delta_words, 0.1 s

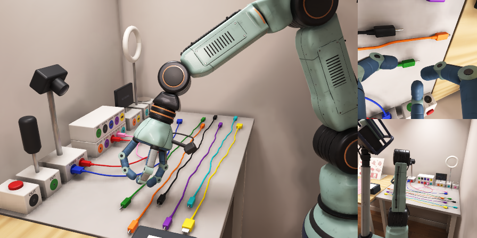R -100 382 625, -35 87 -34, -63 -49 -60, 30, tips 0 -39 141, 12 7 133, -13 7 133. Base. Camera 446, -1 35 94, 100 2 0

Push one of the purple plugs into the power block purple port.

R right 21 down 2 near 16 tipnear 1 ccw 8 close 7t500500500i495497500m505497500 B500500500
